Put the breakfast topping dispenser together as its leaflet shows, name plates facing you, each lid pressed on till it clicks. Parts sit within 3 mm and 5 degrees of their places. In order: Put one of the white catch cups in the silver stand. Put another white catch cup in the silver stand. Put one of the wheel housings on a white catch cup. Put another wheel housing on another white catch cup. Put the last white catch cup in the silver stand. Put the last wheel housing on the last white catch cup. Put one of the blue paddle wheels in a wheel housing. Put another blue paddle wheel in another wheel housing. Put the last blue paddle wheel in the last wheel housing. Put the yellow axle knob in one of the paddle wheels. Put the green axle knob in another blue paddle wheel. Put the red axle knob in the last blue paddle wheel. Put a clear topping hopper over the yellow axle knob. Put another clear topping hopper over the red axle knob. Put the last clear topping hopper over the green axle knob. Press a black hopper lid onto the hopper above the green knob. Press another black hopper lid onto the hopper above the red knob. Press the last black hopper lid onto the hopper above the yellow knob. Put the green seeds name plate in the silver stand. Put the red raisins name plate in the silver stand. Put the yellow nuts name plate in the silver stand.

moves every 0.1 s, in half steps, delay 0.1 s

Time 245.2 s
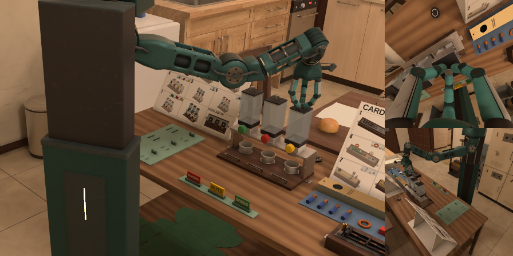C525 R599644626500600501480501402011t500486652i512507652m488507652e534609598

R500522500
R500526500
R500530500
R500534500
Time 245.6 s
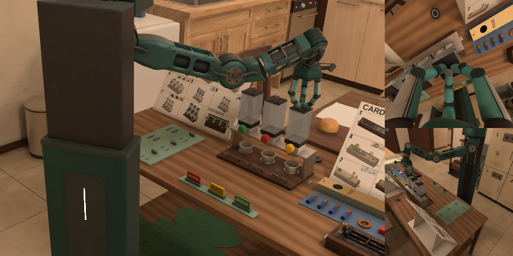C525 R599644626501600501480502402011t500486652i512507652m488507652e534610598

R500536500
R506504502500500500500
hold
hold
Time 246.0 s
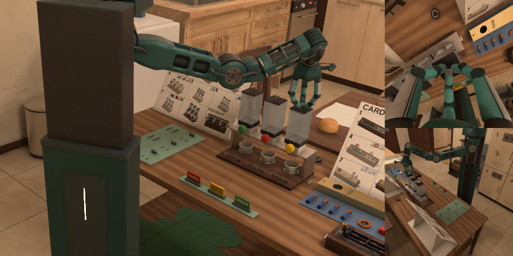C525 R600644626502600502480502402011t500486652i512507652m488507652e534610598

R500506500
hold
hold
R502508502t500514493i482489489m518489489
